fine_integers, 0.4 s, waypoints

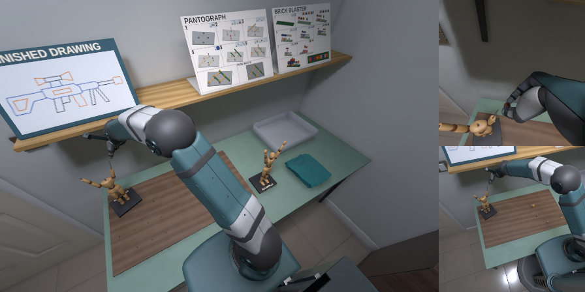R 666 346 376, -4 52 -85, 95 -24 -19, 3, tips 15 34 124, 16 60 125, 6 45 63. Base. Head -28 47. Camera 11 136 947, 61 -32 -73, -46 -89 0
66605,34557,37616,-21307,-15689,-3934,295,1520,3445,12375,1588,5951,12527,638,4529,6274,0,0,0,-4807,8176

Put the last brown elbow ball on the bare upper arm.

66365,35492,37289,-21175,-15761,-4017,0,1614,3797,12273,1671,5617,12424,640,4365,6673,-1,1,-1,-4807,8176
